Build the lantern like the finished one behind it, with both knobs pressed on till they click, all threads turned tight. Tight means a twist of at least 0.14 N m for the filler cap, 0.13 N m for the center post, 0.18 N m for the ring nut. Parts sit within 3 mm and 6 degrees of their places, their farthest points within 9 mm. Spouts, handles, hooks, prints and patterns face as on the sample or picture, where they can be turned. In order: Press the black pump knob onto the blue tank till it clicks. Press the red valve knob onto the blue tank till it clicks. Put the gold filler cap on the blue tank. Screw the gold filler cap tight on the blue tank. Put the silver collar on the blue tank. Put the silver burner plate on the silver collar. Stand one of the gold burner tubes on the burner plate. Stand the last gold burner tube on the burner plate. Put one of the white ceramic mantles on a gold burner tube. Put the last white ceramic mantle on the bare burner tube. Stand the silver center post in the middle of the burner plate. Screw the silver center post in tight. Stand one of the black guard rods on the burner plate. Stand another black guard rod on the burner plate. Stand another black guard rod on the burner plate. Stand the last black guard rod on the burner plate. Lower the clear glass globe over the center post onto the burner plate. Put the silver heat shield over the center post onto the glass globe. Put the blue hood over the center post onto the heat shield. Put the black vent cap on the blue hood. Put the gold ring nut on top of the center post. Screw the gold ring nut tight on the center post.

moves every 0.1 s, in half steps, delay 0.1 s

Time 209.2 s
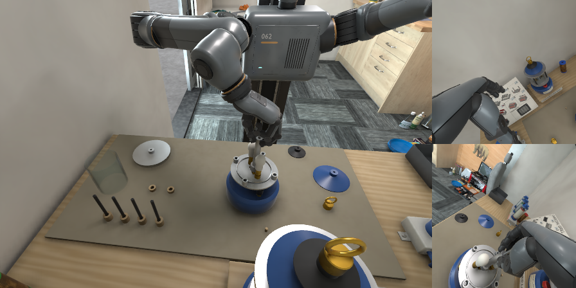C541 R524584350499600500597501474007t517535622i525559624m506558623r487542557e449539425 L581515330500600500508500600096t517513622i529394623m506393625r482393621e643515399

R502502502500592500500
R502502502500592500500
R502502502500592500500
R502502502500594500500
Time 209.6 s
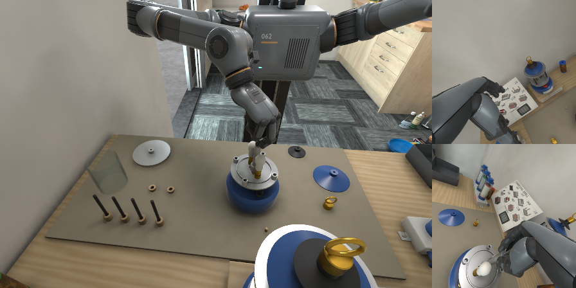C541 R525584350500600501558500418007t517535622i525559624m506558623r487542557e445534432 L581515330500600500508500600096t517513622i529394623m506393625r482393621e643515399

R504502499498598500500
R504502499498600502500
R502502498500600502500e552494433
R502502498500600500500
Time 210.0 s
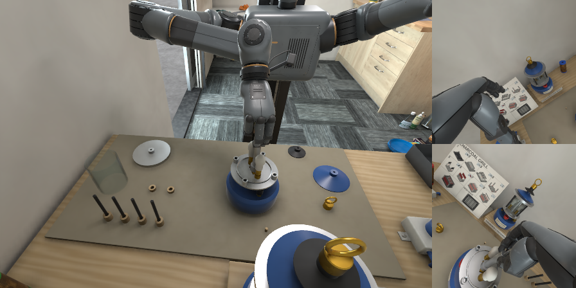C541 R525584350501600500490500401007t517536622i525560624m506558624r487542557e450534425 L581515330500600500508500600096t517513622i529394623m506393625r482393621e643515399

R502502498500600502500
R502500498502588502500t502510497i500495498m500495498e569486441
R502500498500550502500t500502500i500499500m500499500
R500500500500518502500t500499500i500501500m500501500
